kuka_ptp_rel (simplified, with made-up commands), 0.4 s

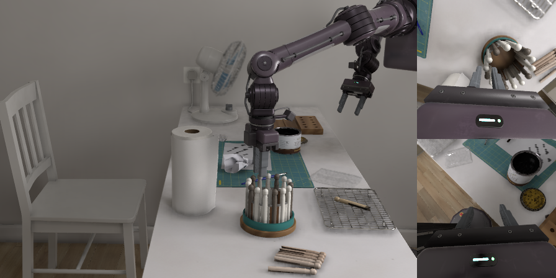R joints 80 38 -118 132 -23 -24 75, 257 57 146, 3 64 -76, 100 -7 -3, 60. L joints 59 96 -91 49 -66 23 -73, 195 773 138, 0 1 -100, -86 52 0, 22. Torso joints 759. Base. Camera -558 2003 687, 57 -76 -31, -80 -60 0

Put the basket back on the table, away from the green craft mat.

L: PTP_REL {A1 1.19, A2 1.99, A3 5.73, A4 0.49, A5 -6.27, A6 -3.86, A7 -3.17}
